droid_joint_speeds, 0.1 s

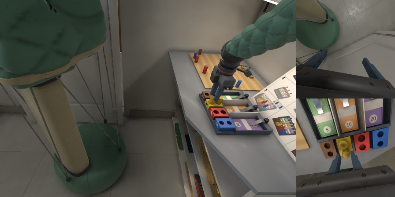R joints 40 108 -80 131 74 -52 77, 346 -611 865, 1 0 -100, -73 -68 -1, 30. L joints -66 -12 23 138 17 -73 -25, 13 352 656, 0 0 -100, 0 100 0, 110. Torso joints 736. Base. Camera -295 -707 1306, 61 44 -65, 63 -77 7

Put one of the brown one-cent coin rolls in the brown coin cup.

[0.05, -0.19, 0.26, -0.10, 0.15, -0.28, 0.01, 0.73, 0.00, 0.00, 0.00, 0.01, -0.01, 0.00, 0.00, 0.00, -0.001, 0.000, 0.000, 0.00]
